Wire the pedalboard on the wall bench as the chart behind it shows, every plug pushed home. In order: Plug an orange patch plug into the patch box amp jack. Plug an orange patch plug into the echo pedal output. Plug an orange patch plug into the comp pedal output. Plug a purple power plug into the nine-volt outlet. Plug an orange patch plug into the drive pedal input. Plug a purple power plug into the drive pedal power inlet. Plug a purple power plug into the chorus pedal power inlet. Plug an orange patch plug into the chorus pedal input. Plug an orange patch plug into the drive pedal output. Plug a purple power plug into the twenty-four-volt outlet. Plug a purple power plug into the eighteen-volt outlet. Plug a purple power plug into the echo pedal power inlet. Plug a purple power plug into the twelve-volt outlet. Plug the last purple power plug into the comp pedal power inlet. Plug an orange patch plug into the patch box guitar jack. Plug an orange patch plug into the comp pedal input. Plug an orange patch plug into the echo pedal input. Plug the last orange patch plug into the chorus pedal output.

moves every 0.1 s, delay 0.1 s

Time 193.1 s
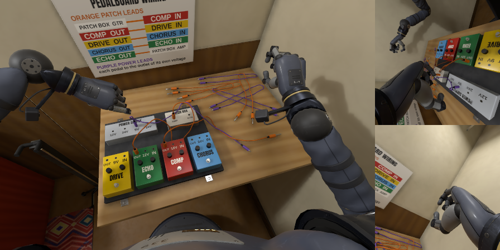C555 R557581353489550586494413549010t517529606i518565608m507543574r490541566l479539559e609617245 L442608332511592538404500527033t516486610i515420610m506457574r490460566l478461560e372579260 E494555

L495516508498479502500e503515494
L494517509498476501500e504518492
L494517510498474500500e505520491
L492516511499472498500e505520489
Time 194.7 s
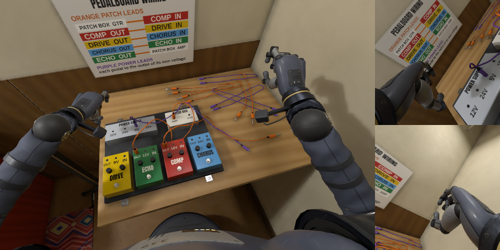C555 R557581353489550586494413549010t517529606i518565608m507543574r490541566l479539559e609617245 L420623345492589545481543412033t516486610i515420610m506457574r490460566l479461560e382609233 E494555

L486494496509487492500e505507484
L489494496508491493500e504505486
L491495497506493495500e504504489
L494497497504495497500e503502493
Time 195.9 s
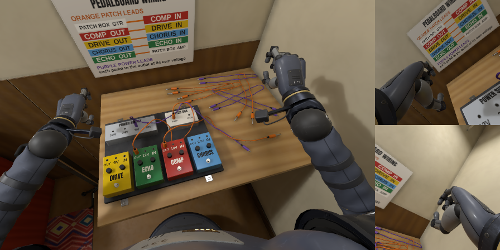C555 R557581353489550586494413549010t517529606i518565608m507543574r490541566l479539559e609617245 L412616342493579561509562422033t516486610i515420610m506457574r490460566l479461560e386613222 E494555

L504463491512500502500
L503460491513500502500
L503460492513500501500
L503460492514500501500e504503497
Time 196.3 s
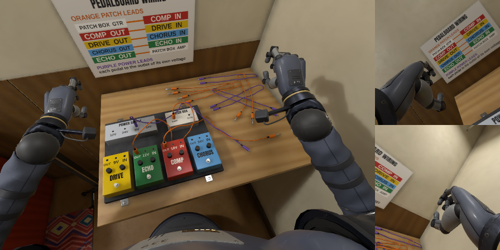C555 R557581353489550586494413549010t517529606i518565608m507543574r490541566l479539559e609617245 L414601340491568573508573432033t516486610i515420610m506457574r490460566l479461560e387614220 E494555

L504462492513500501500e504504498
L503469494510500501500
L502477496508500501500
L501489498
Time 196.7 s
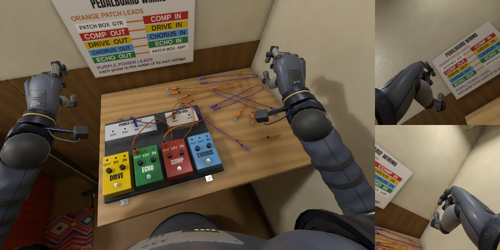C555 R557581353489550586494413549010t517529606i518565608m507543574r490541566l479539559e609617245 L415585337490554584507584447033t516486610i515420610m506457574r490460566l479461560e389616219 E494555

L500497499
hold
hold
L500500500
R500496500e500496500 L500497500e500497500
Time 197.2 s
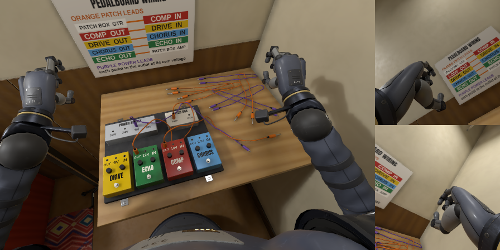C555 R557581353489550586494413549010t517529606i518565608m507543574r490541566l479539559e609617245 L415581336490551586506586450033t516486610i515420610m506457574r490460566l479461560e389616219 E494555

R500490500e500490500 L500490500e500490500
R500484500e500483499 L500483500e500483499
R500478500e500479500 L500478500e500479500
R500474499e502476503 L500474500e498476502
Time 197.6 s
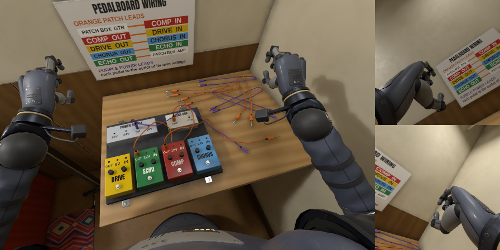C555 R557581353489550586494413549010t517529606i518565608m507543574r490541566l479539559e610618245 L415581336490551586506586450033t516486610i515420610m506457574r490460566l479461560e389617219 E494555

R500473500e503476504 L500473500e497476503
R500476500e501478502 L500476500e499478501
R500479500e500480500 L500479500e500479499
R500480500e499480499 L500481500e500480499
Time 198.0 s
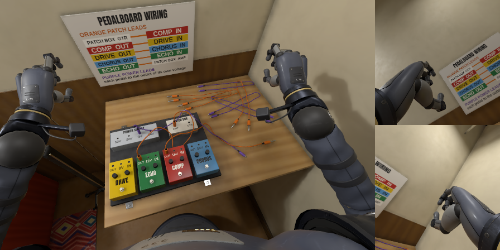C555 R557580353489550586494413549010t517529606i518565608m507543574r490541566l479539559e610617247 L415580336490551586506586450033t516486610i515420610m506457574r490460566l479461560e388617220 E494555

R500479500e500479500 L500479500e500479500
R500479500e500479499 L500479500e501479499
R500478500e500479500 L500478500e500479499
R501479500e500479500 L500479500e500479500
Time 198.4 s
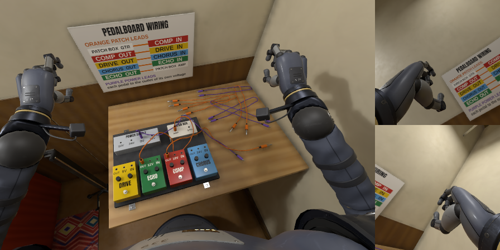C555 R557580353489550586494413549010t517529606i518565608m507543574r490541566l479539559e610617246 L415580336490551586506586450033t516486610i515420610m506457574r490460566l479461560e388617220 E494555

R500480500e500480500 L500479500e500480499
R500482500e499481498 L500482500e501481498
R500486500e497483495 L500487500e504483495
R500493500 L501493500e503491496
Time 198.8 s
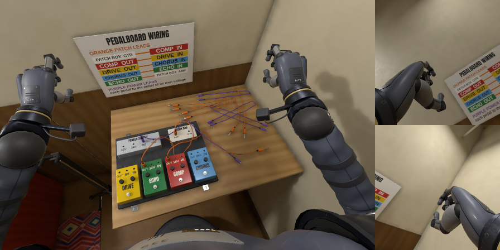C555 R557580353489550586494413549010t517529606i518565608m507543574r490541566l479539559e610617246 L415581336490551586506586450033t516486610i515420610m506457574r490460566l479461560e388617220 E494555

Le501498499
L500500500
R500499500
hold
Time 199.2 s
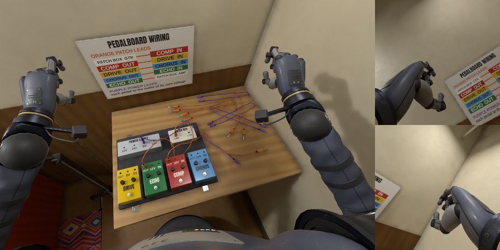C555 R557581353489550586494413549010t517529606i518565608m507543574r490541566l479539559e609617245 L415582336490551586506586450033t516486610i515420610m506457574r490460566l479461560e389616219 E494555

hold
B500500508
B500500523
R499500501 L499500499 B500500540
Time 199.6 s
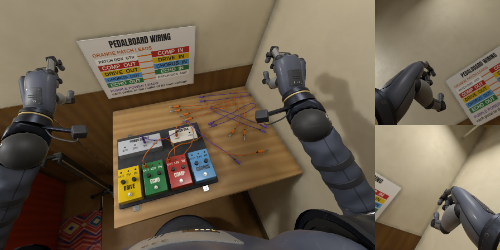C555 R557581353489550586494413549010t517529606i518565608m507543574r490541566l479539559e609617244 L415581336490551586506586450033t516486610i515420610m506457574r490460566l479461560e389616220 E494555

L497501499 B500500549
R497499500 B500500547
B500500534
R501500499 L502499500 B500500515
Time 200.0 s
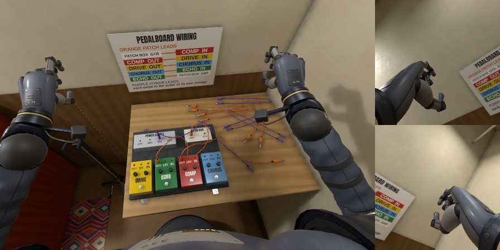C555 R557581353490550586494413549010t517529606i518565608m507543574r490541566l479539559e610617246 L415582336490551586506586450033t516486610i515420610m506457574r490460566l479461560e390616219 E494555

R504500499 L504499501
hold
hold
hold
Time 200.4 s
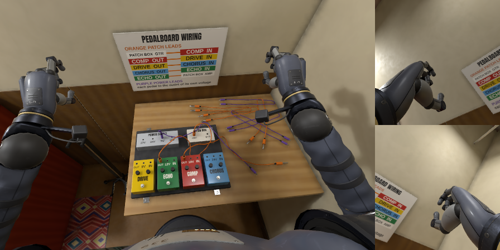C555 R557581353489550586494413549010t517529606i518565608m507543574r490541566l479539559e609617245 L415582336490551586506586450033t516486610i515420610m506457574r490460566l479461560e389617219 E494555

hold
hold
hold
hold
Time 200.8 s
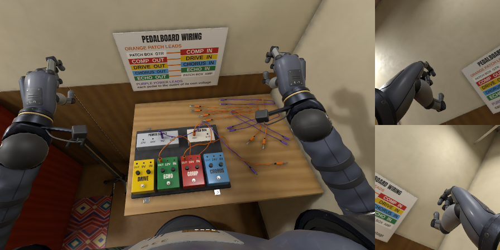C555 R557581353489550586494413549010t517529606i518565608m507543574r490541566l479539559e610617245 L415582336490551586506586450033t516486610i515420610m506457574r490460566l479461560e390617219 E494555

hold
R498502501499500499500
R496506502498500497500
R495510504496499495500e500499506
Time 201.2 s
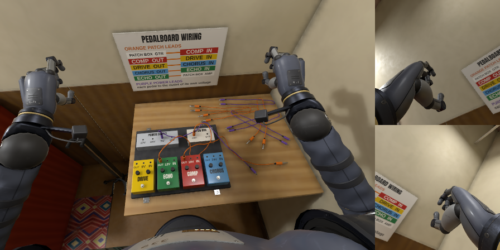C555 R556582353490551586493414550010t517529606i518565608m507543574r490541566l479539559e609617246 L415582336490551586506586450033t516486610i515420610m506457574r490460566l479461560e389617219 E494555

R494515506494498492500e500499508
R492519508493498490500e500498511
R490523508491498487500e501497514
R488527507490496484500e502496516
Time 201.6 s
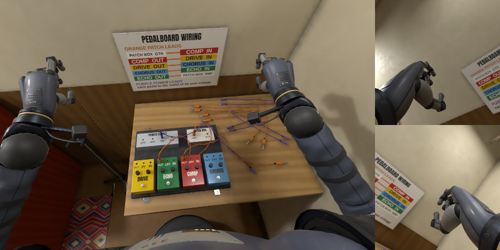C555 R553591356497561579478422559010t517529606i518565608m507543574r490541566l479539559e609616251 L415582336490551586506586450033t516486610i515420610m506457574r490460566l479461560e389617219 E494555

R487532506489494482500e502495516
R486535505487493479500e502493519
R487538503486491476500e502492521
R488540500485488473500e503491522
